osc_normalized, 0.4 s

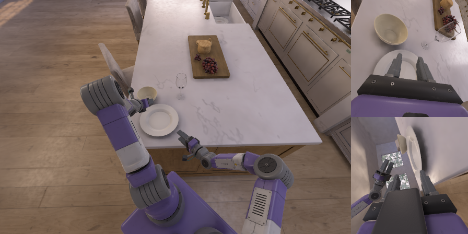R 338 308 1012, 10 97 -21, -2 -21 -98, 55. L 343 587 1093, 71 29 -64, 61 -71 35, 40. Camera 22 49 1816, 41 39 -83, 69 -73 0

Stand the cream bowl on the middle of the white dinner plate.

[-0.018, -0.175, 0.095, 0.000, -0.002, 0.009, -1.00, 0.086, 0.459, -0.206, -0.039, 0.260, 0.308, 0.15]
